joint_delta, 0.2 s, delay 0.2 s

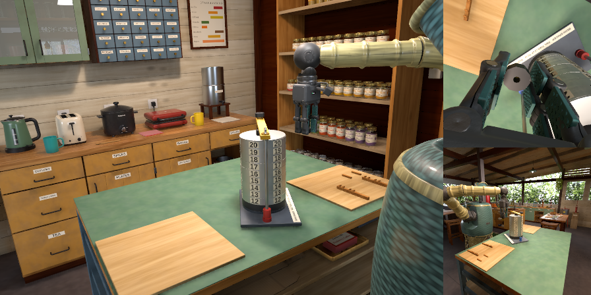R joints 132 39 70 104 -58 -91 -133, 667 -128 277, 0 0 -100, -22 98 0, 31. Torso joints 537. Camera -212 561 529, 88 -38 -27, -41 -91 -6

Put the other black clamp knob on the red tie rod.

R511438556497546486439489
